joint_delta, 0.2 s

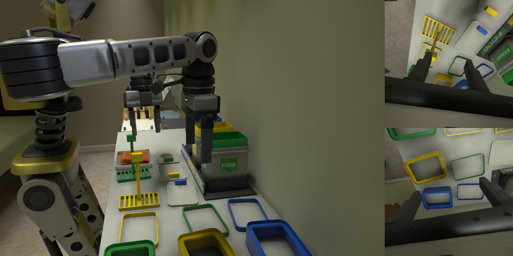R joints 104 87 -98 112 -87 96 -155, 355 -415 252, 0 0 -100, 0 100 0, 110. L joints 89 -3 -90 107 83 -79 29, 272 -138 219, 3 -22 -97, 99 14 0, 62. Torso joints 451. Base. Camera 194 -959 457, 25 93 -27, 96 -26 0

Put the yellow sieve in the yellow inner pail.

L484445495468487522450500
